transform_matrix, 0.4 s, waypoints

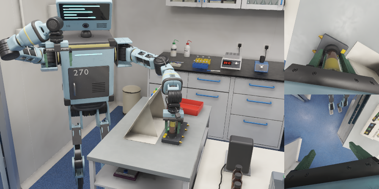R 389 -187 432, 0 0 -100, 0 100 0, 110. L 593 387 65, -1 0 -100, -34 -94 0, 55. Base. Camera 1934 -202 840, -89 27 -36, 29 96 1
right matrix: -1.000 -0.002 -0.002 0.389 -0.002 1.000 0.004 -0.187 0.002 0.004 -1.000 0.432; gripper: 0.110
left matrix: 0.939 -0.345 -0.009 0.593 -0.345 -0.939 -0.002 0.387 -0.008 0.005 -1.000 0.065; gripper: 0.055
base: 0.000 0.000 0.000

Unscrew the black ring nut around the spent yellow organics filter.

left matrix: 0.828 0.561 -0.008 0.593 0.561 -0.828 0.000 0.387 -0.007 -0.005 -1.000 0.065; gripper: 0.046
